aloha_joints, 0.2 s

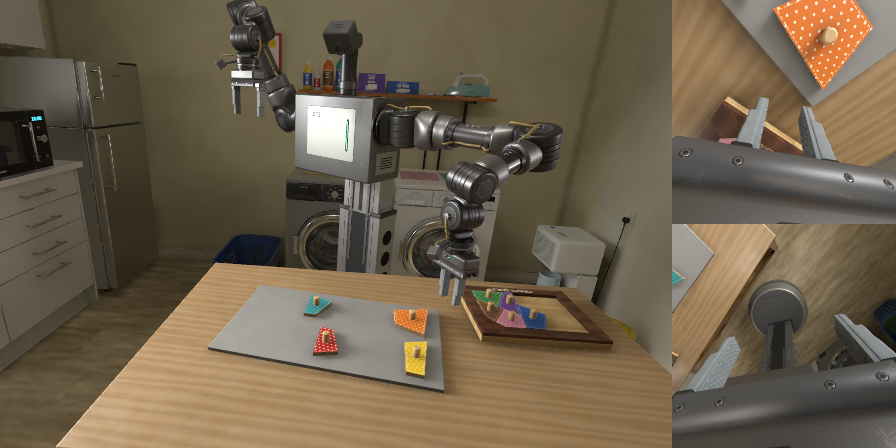R joints 161 19 -121 121 -50 55 -166, 360 -140 474, 0 0 -100, 0 -100 0, 110. L joints 82 92 -100 115 -74 -8 -92, 297 567 85, 0 1 -100, -41 -91 0, 36. Torso joints 763. Base. Camera 1127 900 543, -72 -62 -32, -66 75 5
[1.437, 1.601, -1.754, 2.015, -1.288, -0.135, -1.602, 0.33, 2.809, 0.338, -2.105, 2.118, -0.865, 0.953, -2.900, 1.00, 0.763, 0.000, 0.000, 0.000]

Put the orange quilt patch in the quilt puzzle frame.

[1.420, 1.455, -1.740, 2.031, -1.292, -0.158, -1.411, 0.33, 2.809, 0.339, -2.104, 2.119, -0.864, 0.954, -2.898, 1.00, 0.763, 0.000, 0.000, -0.001]
